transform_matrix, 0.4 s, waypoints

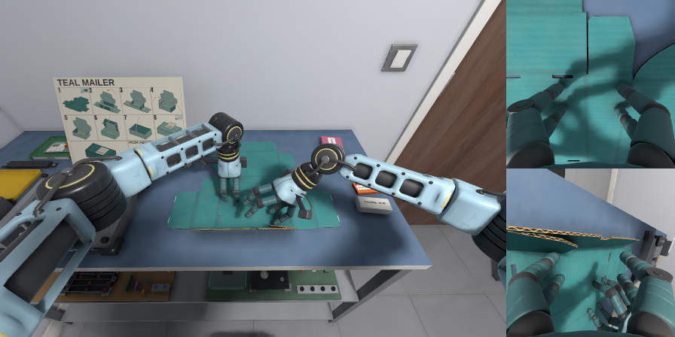R 440 -26 909, -13 64 -76, -16 74 66, 83, tips 18 -51 131, 19 48 131, -19 49 132, -19 -48 131. L 565 66 866, 0 0 -100, 100 0 0, 73, tips 19 44 131, 19 -45 131, -19 -46 131, -19 44 131. Base. Head 0 45. Camera 130 -1 1381, 71 0 -70, 0 -100 0
right matrix: -0.979 -0.156 -0.129 0.440 -0.202 0.739 0.643 -0.026 -0.005 0.656 -0.755 0.909; gripper: 0.083; thumb: 0.018 -0.051 0.131; index: 0.019 0.048 0.131; middle: -0.019 0.049 0.132; ring: -0.019 -0.048 0.131
left matrix: -0.003 1.000 0.005 0.565 1.000 0.003 -0.002 0.066 -0.002 0.005 -1.000 0.866; gripper: 0.073; thumb: 0.019 0.044 0.131; index: 0.019 -0.045 0.131; middle: -0.019 -0.046 0.131; ring: -0.019 0.044 0.131
base: 0.000 0.000 0.000
head: -0.001 0.784

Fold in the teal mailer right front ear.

right matrix: -0.996 -0.069 -0.061 0.470 -0.092 0.750 0.654 -0.057 0.000 0.657 -0.754 0.913; gripper: 0.003; thumb: 0.018 -0.014 0.126; index: 0.019 -0.001 0.118; middle: -0.019 -0.001 0.119; ring: -0.019 0.001 0.117
left matrix: -0.004 1.000 -0.001 0.565 1.000 0.004 -0.001 0.066 -0.001 -0.001 -1.000 0.854; gripper: 0.079; thumb: 0.019 0.047 0.131; index: 0.019 -0.047 0.131; middle: -0.019 -0.046 0.132; ring: -0.019 0.047 0.131
head: -0.003 0.783
